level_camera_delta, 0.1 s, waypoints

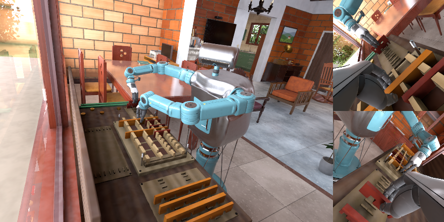R -183 527 1320, 0 100 0, 46 0 -89, 5, tips 15 37 124, 24 57 126, 7 57 126. L -100 555 1078, -4 100 0, 46 2 -89, 11, tips 15 -33 124, 23 -60 125, 6 -60 125. Base. Camera 586, 5 40 92, 99 -13 0

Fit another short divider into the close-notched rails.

R500498500500500500495t502514495i499493498m499492497 L500500500500500500489t501489496i499505499m499505497 B500500500
